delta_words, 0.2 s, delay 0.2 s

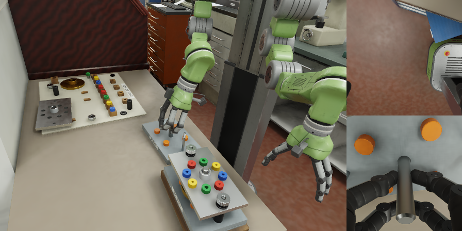R 10 460 654, -33 94 -10, 28 0 -96, 9, tips 18 -12 146, 18 13 146, -18 5 143, -18 -5 143. L 351 447 448, 0 100 0, -64 0 77, 126, tips 18 74 147, 18 -74 147, -18 -74 147, -18 74 147. Base. Camera 520, 4 53 84, 100 -7 0

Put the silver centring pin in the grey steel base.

R right 0 open 3t500498500i500502499m500501500r500499500 L right 0 B500500500
